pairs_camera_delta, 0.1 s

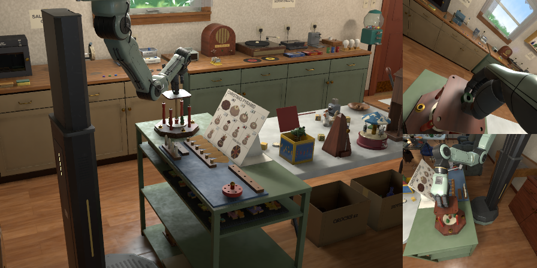R -142 -246 2516, 0 91 42, -20 -41 89, 24, tips 20 34 149, 31 76 150, 8 77 150, -14 52 67. Base. Camera 1772, 1 -92 -38

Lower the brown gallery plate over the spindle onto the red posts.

position x=+1 y=+1 z=-1 rotation rx=-0.5 ry=-0.2 rz=+0.5 grip=-15 thumb thumb_x=+1 thumb_y=+17 thumb_z=-4 index index_x=-1 index_y=-7 index_z=-2 middle middle_x=+0 middle_y=-9 middle_z=-3 ring ring_x=+0 ring_y=-1 ring_z=+0
